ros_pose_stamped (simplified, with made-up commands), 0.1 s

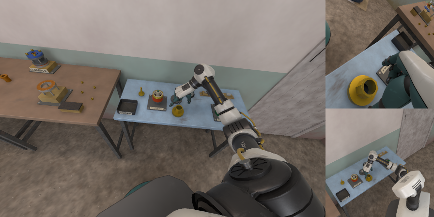R 471 -404 89, 0 0 -100, 26 97 0, 71, tips 15 -12 123, 15 106 124, 6 43 76, -10 40 66, -22 39 59. Base. Head -30 45. Camera 136 -46 656, 49 -35 -80, -49 -87 8
pose: {position: {x: 0.4707, y: -0.4042, z: 0.0888}, orientation: {x: -0.129, y: -0.992, z: 0.001, w: 0.001}}
gripper: {position: 0.0709}
thumb: {thumb_x: 0.0150, thumb_y: -0.0116, thumb_z: 0.1230}
index: {index_x: 0.0151, index_y: 0.1056, index_z: 0.1237}
middle: {middle_x: 0.0058, middle_y: 0.0430, middle_z: 0.0757}
ring: {ring_x: -0.0101, ring_y: 0.0400, ring_z: 0.0660}
little: {little_x: -0.0216, little_y: 0.0390, little_z: 0.0594}
base: {forward: 0.0000, left: 0.0000, turn_left: 0.000}
head: {pan: -0.525, tilt: 0.787}

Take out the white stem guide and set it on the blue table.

pose: {position: {x: 0.4828, y: -0.3960, z: 0.0971}, orientation: {x: -0.142, y: -0.990, z: 0.000, w: 0.001}}
gripper: {position: 0.0487}
thumb: {thumb_x: 0.0150, thumb_y: 0.0053, thumb_z: 0.1247}
index: {index_x: 0.0151, index_y: 0.0929, index_z: 0.1254}
middle: {middle_x: 0.0058, middle_y: 0.0431, middle_z: 0.0746}
ring: {ring_x: -0.0104, ring_y: 0.0398, ring_z: 0.0653}
little: {little_x: -0.0207, little_y: 0.0395, little_z: 0.0594}
base: {forward: 0.0001, left: 0.0000, turn_left: 0.000}
